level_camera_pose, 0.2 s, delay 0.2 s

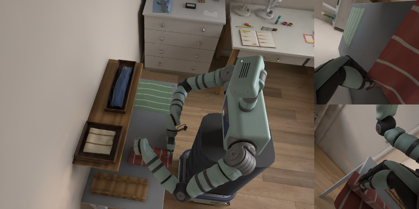R 119 1252 504, -5 98 -18, -13 -18 -97, 0, tips 13 38 105, 20 45 106, 4 39 106. L -81 1252 531, -35 93 -14, -6 -17 -98, 0, tips 12 -34 105, 14 -43 106, 3 -43 106. Base. Camera 2111, 3 83 55, 100 -4 0
R530813376495598482487482403000t500500500i500500500m500500500 L480813383465593486494483402000t500500500i500500500m500500500 B500500500

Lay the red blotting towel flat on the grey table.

R531821381497597478487478403000t502519492i496487494m500493496 L480821388471594482493479402000t503480492i502513495m500506496
